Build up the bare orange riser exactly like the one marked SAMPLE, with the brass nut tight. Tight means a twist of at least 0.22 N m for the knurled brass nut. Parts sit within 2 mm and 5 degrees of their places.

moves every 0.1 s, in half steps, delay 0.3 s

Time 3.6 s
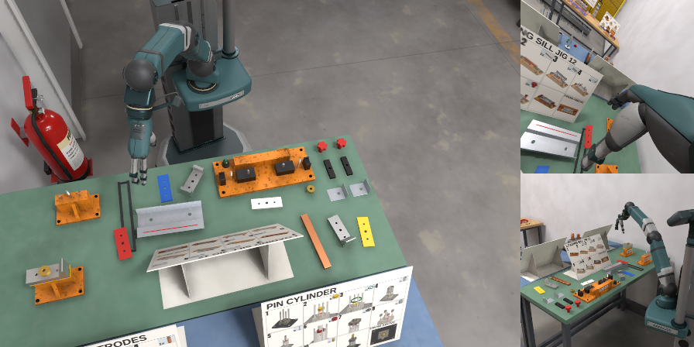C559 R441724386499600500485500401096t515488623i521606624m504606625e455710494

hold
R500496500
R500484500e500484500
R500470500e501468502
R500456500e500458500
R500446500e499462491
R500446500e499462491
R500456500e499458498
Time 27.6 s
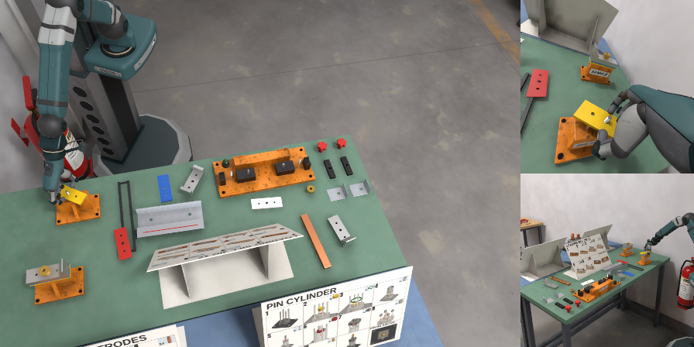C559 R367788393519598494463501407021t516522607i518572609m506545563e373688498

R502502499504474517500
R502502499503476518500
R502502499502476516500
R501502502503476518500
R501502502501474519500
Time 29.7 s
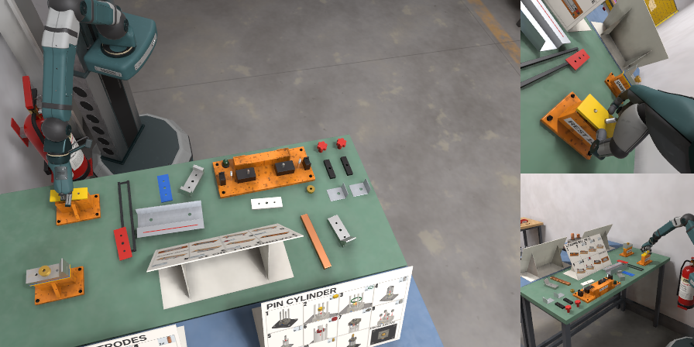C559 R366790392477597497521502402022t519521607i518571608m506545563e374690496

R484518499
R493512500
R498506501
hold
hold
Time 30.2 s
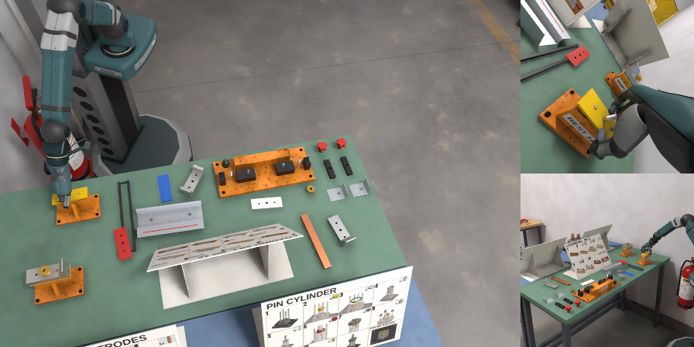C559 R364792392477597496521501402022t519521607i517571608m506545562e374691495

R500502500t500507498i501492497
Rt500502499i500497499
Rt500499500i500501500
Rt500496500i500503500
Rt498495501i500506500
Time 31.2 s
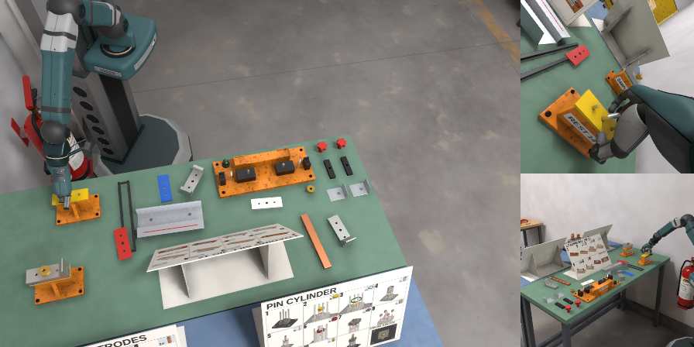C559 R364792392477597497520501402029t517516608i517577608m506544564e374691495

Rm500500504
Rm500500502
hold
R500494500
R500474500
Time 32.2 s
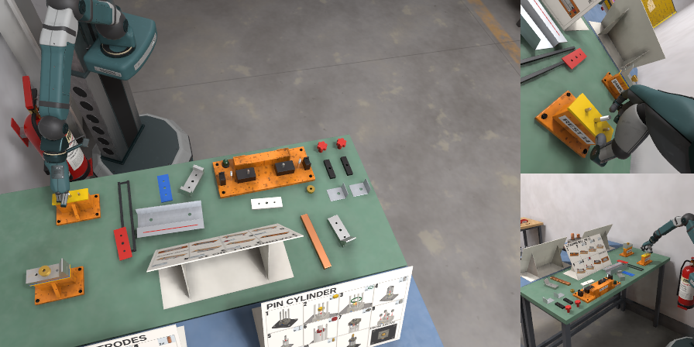C559 R364786392477597495520500402031t516515608i516578608m506544574e374689497

R578506530467502484500
R579508532466500483500
R581508531466500480500
R585508533468498476500
R593508534474496474500
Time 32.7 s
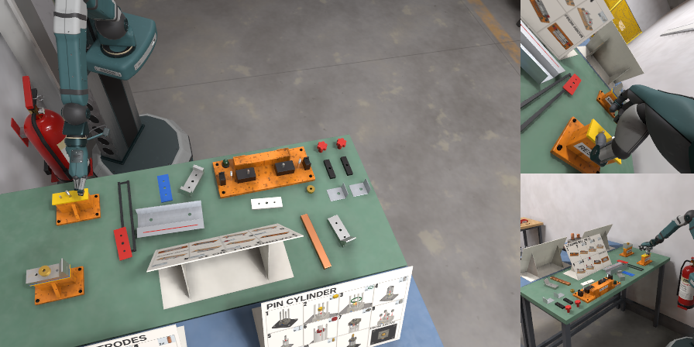C559 R381783398488595471516473405031t516515608i516578608m506544574e379682506

R602510536481494470500
R606510535492494469500
R608508534502492469500
R609506533512492472500
R609506533521492475500
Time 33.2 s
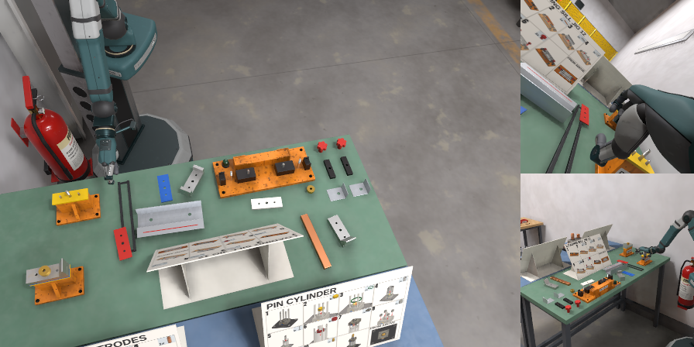C559 R407785407512586450507449414031t516515608i516578608m506544574e387681507

R611508531528492477500
R606514532528494480500
R590540527523496484500
R568564520519498489500
R540578511513498493500
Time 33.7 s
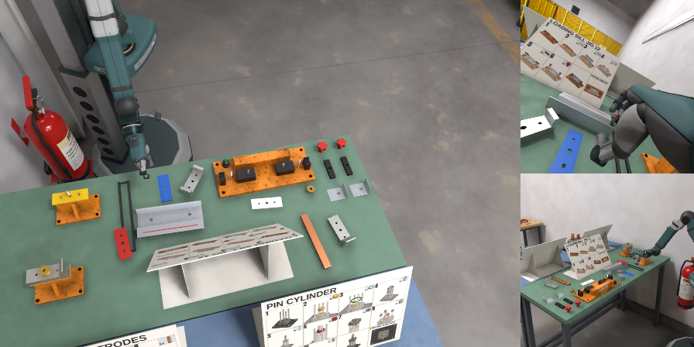C559 R435787416533588467503464407031t516515608i516578608m506544574e395681509

R519572506
R505546504
hold
hold
hold
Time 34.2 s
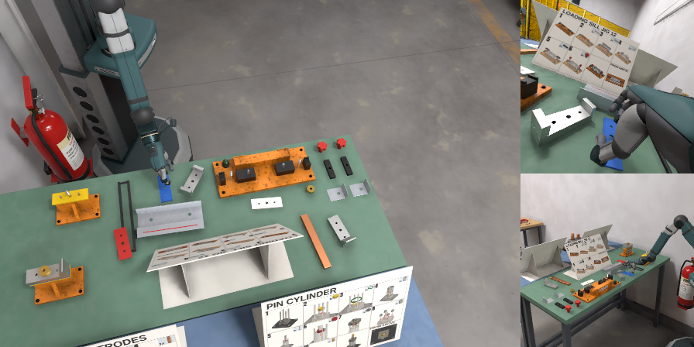C559 R444803419538589476503473404031t516515608i516578608m506544574e402688502

R500520500
R499540498
R490542497499502498500
R480528497499504498500
R467514499500506500500
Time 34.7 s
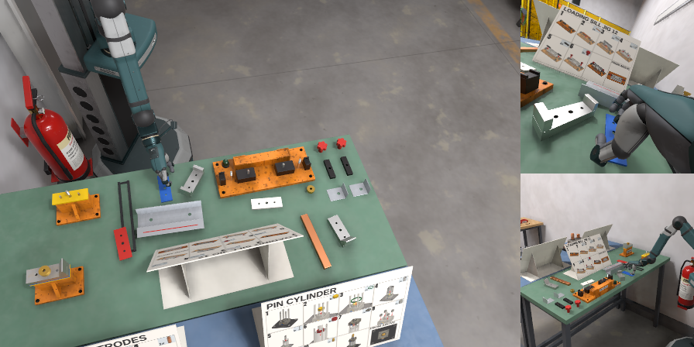C559 R444806419538589476503473404031t516515608i516578608m506544574e403690500

R458504496500508500500
R454502494500508500500
R455502488500508500500
R455502485500508500500t498499500
R457502481500508500500
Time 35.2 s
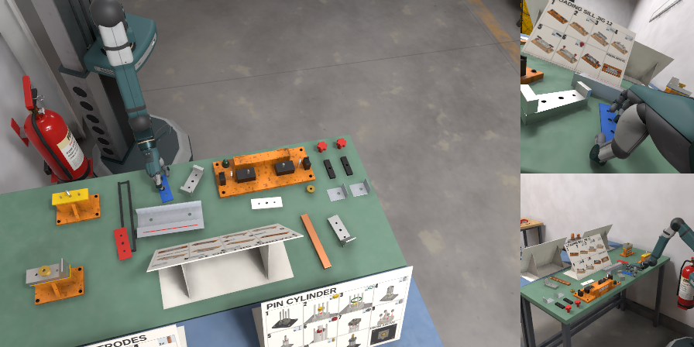C559 R437811418538589474498472404031t517515608i516578608m506544574e402694496

R458502476500508500500
R460502472500508500500
R464502470498508501500t498500500
R467502467498508501500
R471502467500506500500t498500500
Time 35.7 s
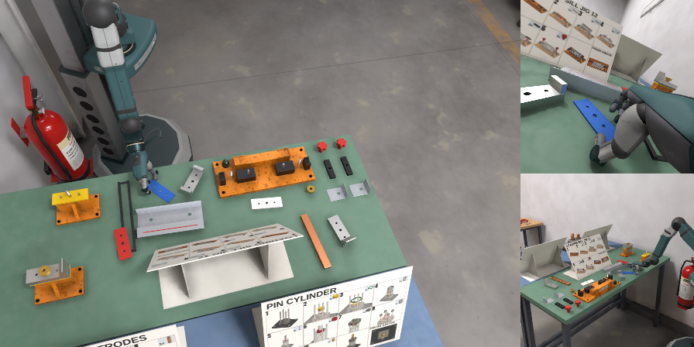C559 R427811414536589471490473404031t517515607i516578608m506544574e397694494

R479500471500504500500
R492484486503502500500t498500500
R508468497508498501500
R529470499520496503500
R544484496531494505500t501500500
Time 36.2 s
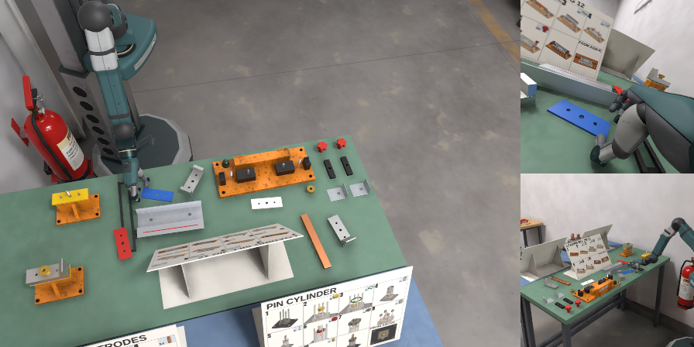C559 R420811406534589470485473405031t515515607i516578608m506544574e394696492

R549492492536494506500
R545494495532494507500
R528496497520496503500
R513502501
R503504500
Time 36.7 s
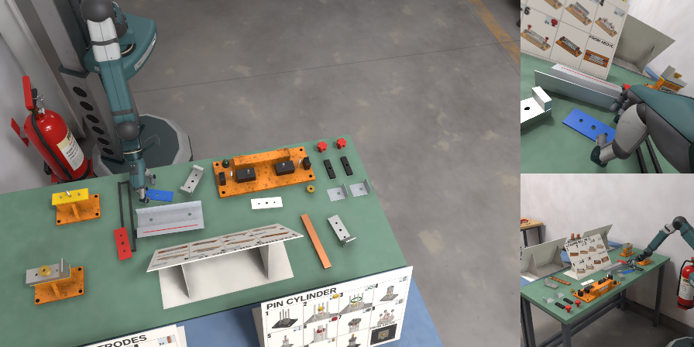C559 R429806406531595491490494401031t515515607i516578608m506544574e396692495

R500502500
hold
R500500500500500500500
R500502500
R502516503
R506532505
R505538504
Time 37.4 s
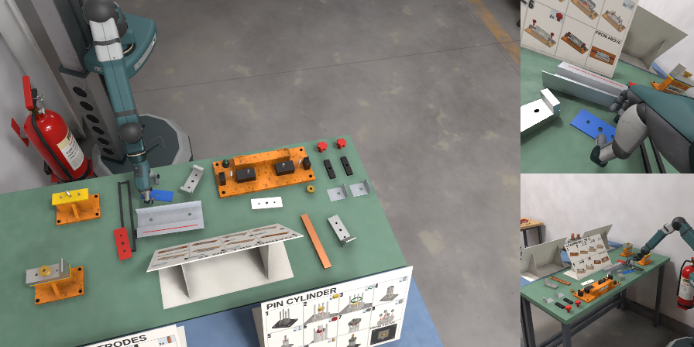C559 R431806406530595497491500400031t515515607i516578608m506544574e397693495

R501532502
R500518500
R500506500
hold
hold
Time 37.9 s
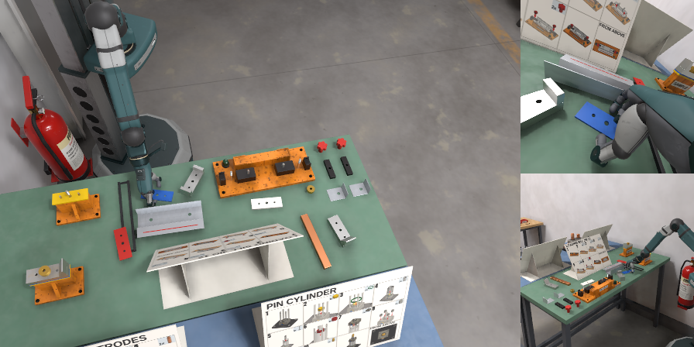C559 R432813407530595497491500400031t515515607i516578608m506544574e399697492

Rt501505499i501495500
hold
Ri501495499
Rt500504500i500495500
Ri500495500
R500502500t500503500i500495500
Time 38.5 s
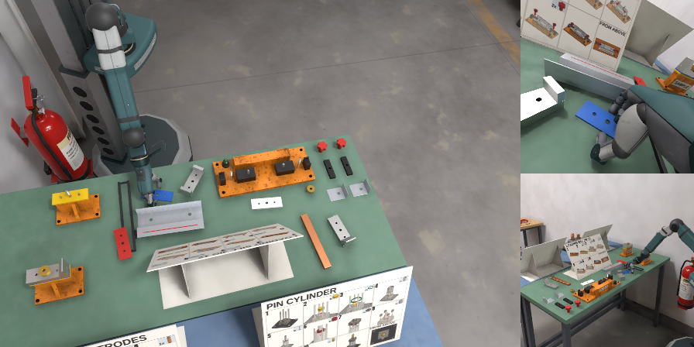C559 R432813407530595497491500400026t516518607i517575608m506544574e399697492

Rt500501500i501498499
Rt500502499i501497498m500500499
R500502500500500500500t500504499i501495499m500500498
R500502500m500500497
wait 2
R500494500t500505498i501493498m500500498
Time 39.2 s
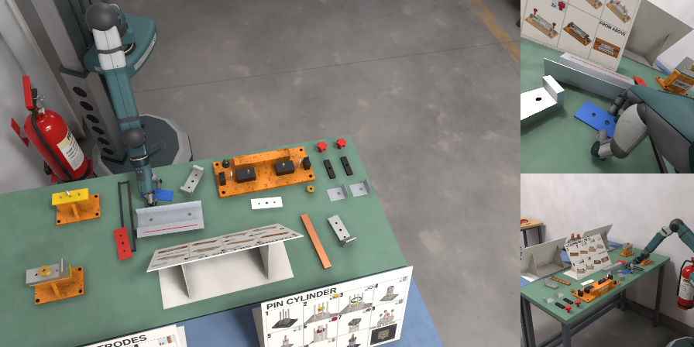C559 R432813407530595497491500400022t517521607i517571608m506544573e399697492

R500484500
R500464500t500507498i501492497m500500498
R500448500i501491497m500500497
R497440500499502498500
R492438499497502500500m500500497
R486438498494502499500t500508497m500500497
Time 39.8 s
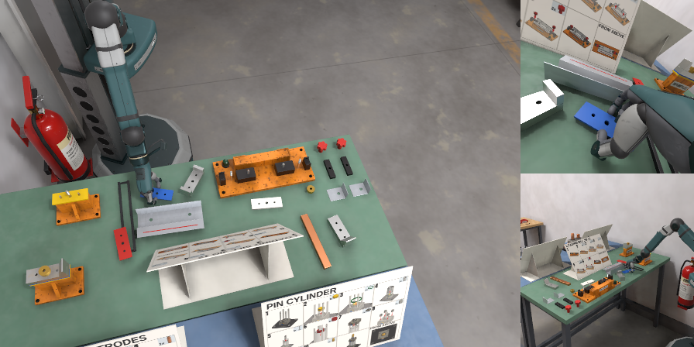C559 R432810407530595497491500400021t517521607i517571608m506544569e398695493

R482438498492504499500
R473442497490506497500m500501498
R462448495485508496500
R443456492477510495500
R424462490471514494500
